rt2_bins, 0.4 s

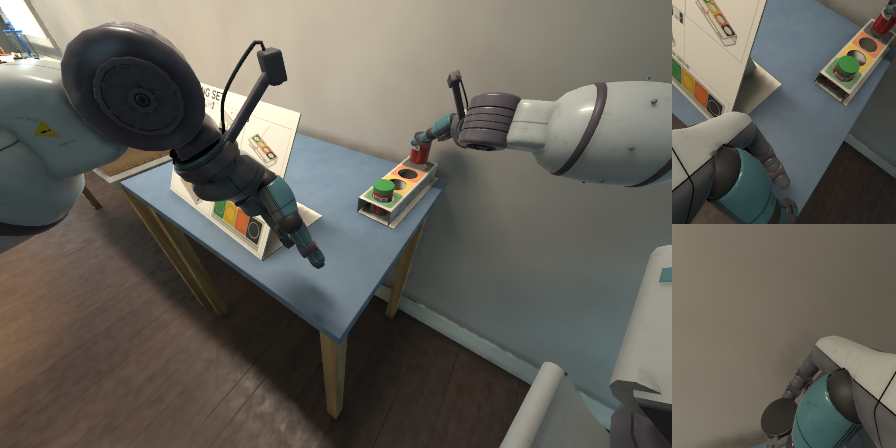R 592 -672 132, 79 -4 -61, -5 -100 0, 28, tips 21 24 153, 22 89 155, 9 55 78. L 449 -181 140, -66 -21 -72, -74 32 59, 4, tips 21 -41 153, 24 -76 155, 9 -55 93. Base. Head -40 42. Camera 243 -54 411, 57 -48 -67, -64 -77 0

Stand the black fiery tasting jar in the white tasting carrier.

0 127 127 106 128 128 126 228 128 128 128 128 128 128 128 128 128 128 128 128 128 128 128 245 128 128 128 128 128 128 128 128 128 128 128 128 128 128
